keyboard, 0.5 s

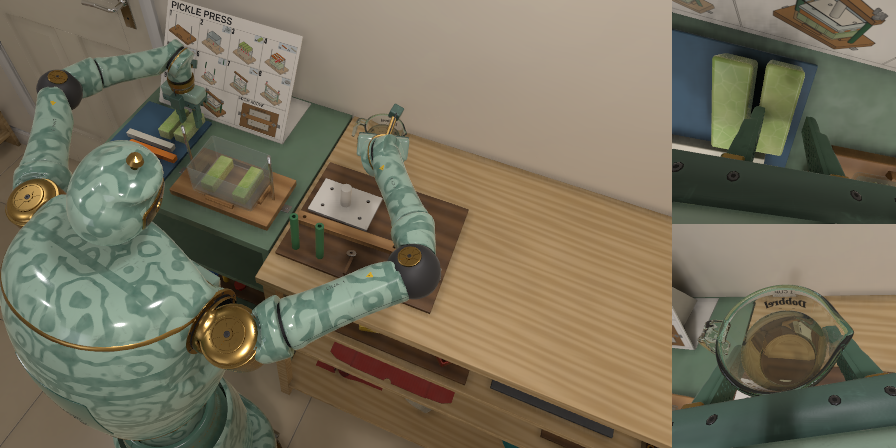R 132 918 926, 10 58 81, 99 0 -12, 85. L -387 1068 1139, -1 100 -1, 91 1 -40, 42. Base. Camera 1123, 2 81 59, 100 -2 0

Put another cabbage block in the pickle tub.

R> x10 L> d6 r3 s3
